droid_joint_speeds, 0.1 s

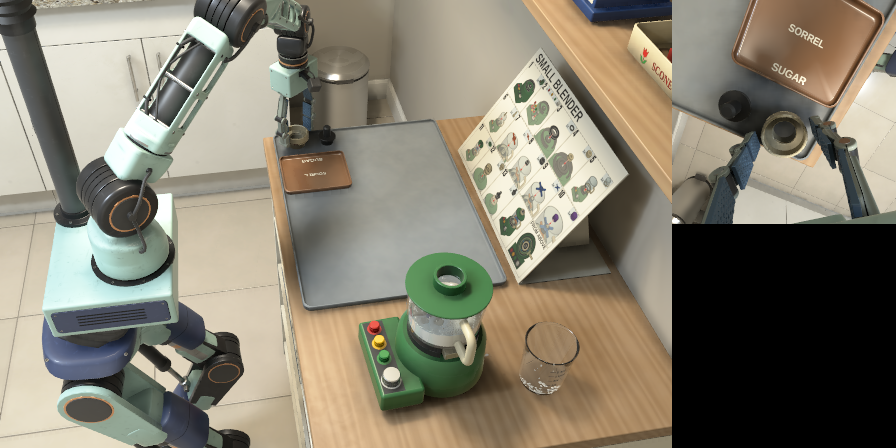R joints -27 41 33 92 -26 55 117, 375 407 48, 0 -1 -100, -75 -66 1, 71. Torso joints 336. Base. Camera 246 -964 1080, 12 71 -70, 99 -16 0

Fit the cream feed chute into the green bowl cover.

[-0.01, 0.01, -0.01, 0.00, 0.00, 0.00, 0.00, 0.49, 0.000, 0.000, 0.000, 0.00]
